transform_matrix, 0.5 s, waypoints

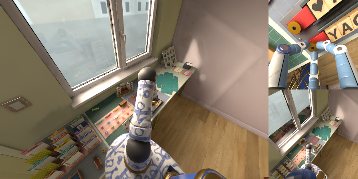R 229 -380 792, 0 0 -100, -92 -40 0, 17, tips 0 -18 146, 13 9 145, -12 10 145. Base. Head -46 44. Camera -3 92 1608, 50 -52 -69, -72 -69 0
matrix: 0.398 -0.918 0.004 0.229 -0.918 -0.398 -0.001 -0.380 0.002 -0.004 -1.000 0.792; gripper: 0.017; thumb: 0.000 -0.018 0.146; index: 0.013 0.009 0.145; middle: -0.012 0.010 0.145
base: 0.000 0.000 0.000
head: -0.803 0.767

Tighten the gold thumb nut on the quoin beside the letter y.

matrix: 0.391 -0.920 0.004 0.229 -0.920 -0.391 -0.001 -0.379 0.002 -0.004 -1.000 0.794; gripper: 0.021; thumb: 0.000 -0.020 0.146; index: 0.014 0.010 0.146; middle: -0.015 0.011 0.146
head: -0.797 0.769
